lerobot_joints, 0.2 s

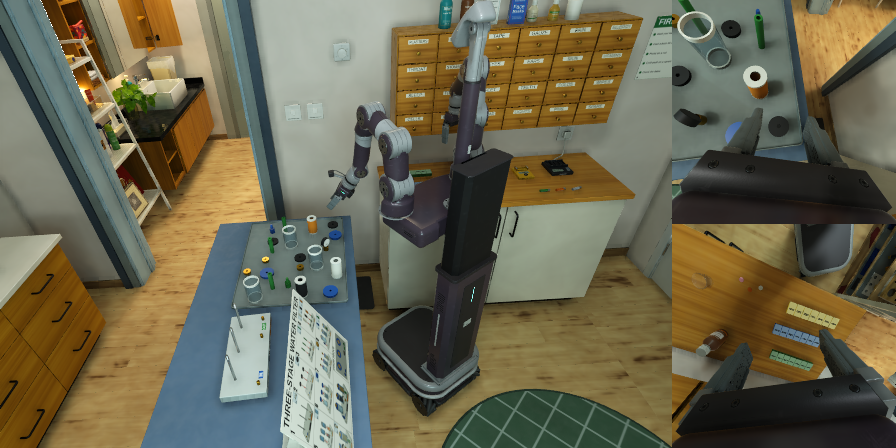R joints 37 3 7 121 0 49 -37, 300 -369 302, 0 0 -100, 0 100 0, 94. L joints -7 6 54 107 -115 30 -19, 421 246 135, 44 40 -80, 67 -74 -1, 58. Torso joints 803. Base. Camera -868 1027 1111, 69 -42 -59, -56 -83 -6
{"right_j1.pos": 37.2, "right_j2.pos": 3.3, "right_j3.pos": 6.6, "right_j4.pos": 120.6, "right_j5.pos": 0.4, "right_j6.pos": 49.4, "right_j7.pos": -37.4, "right_grip.pos": 100, "left_j1.pos": -7.0, "left_j2.pos": 6.2, "left_j3.pos": 54.4, "left_j4.pos": 107.2, "left_j5.pos": -114.6, "left_j6.pos": 29.8, "left_j7.pos": -19.4, "left_grip.pos": 62, "t1.pos": 803.0, "forward.pos": 0.0, "left.pos": 0.0, "turn_left.pos": 0.0}

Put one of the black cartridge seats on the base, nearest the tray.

{"right_j1.pos": 37.2, "right_j2.pos": 3.3, "right_j3.pos": 6.6, "right_j4.pos": 120.6, "right_j5.pos": 0.3, "right_j6.pos": 49.4, "right_j7.pos": -37.4, "right_grip.pos": 100, "left_j1.pos": -5.6, "left_j2.pos": 8.4, "left_j3.pos": 61.1, "left_j4.pos": 101.2, "left_j5.pos": -121.4, "left_j6.pos": 33.1, "left_j7.pos": -12.6, "left_grip.pos": 62, "t1.pos": 803.0, "forward.pos": 0.1, "left.pos": -0.2, "turn_left.pos": 0.0}
